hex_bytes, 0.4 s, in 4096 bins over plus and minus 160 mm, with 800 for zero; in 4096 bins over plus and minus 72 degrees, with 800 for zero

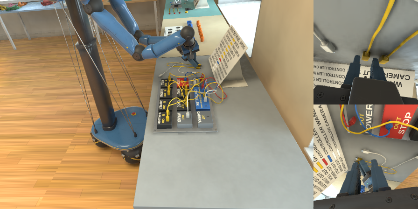R 163 612 1269, 16 87 46, -96 24 -13, 25. L 222 775 1493, 61 76 -22, 32 1 95, 25. Base. Camera 807, -6 60 80, 100 9 0

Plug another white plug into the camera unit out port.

800800800800800800BCB8257FF89B7F9802811BC9800800800
